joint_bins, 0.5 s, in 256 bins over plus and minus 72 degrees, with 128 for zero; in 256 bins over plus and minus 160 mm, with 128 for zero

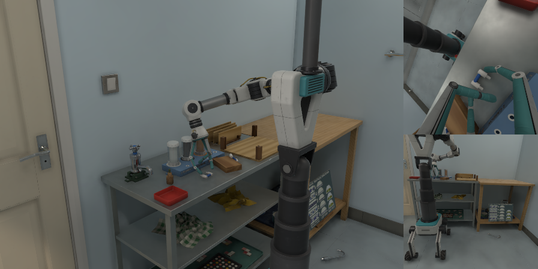R joints 76 17 -96 77 -82 89 -122, 420 35 860, -39 -1 -92, 92 3 -39, 82, tips 0 53 154, 38 23 200, -38 23 199. Torso joints 401. Base. Camera -608 1134 1506, 67 -68 -30, -72 -70 -1

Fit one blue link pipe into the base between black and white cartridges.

137 133 118 172 83 113 174 120 128 128 128 128 128 128 128 128 128 128 128 128 128
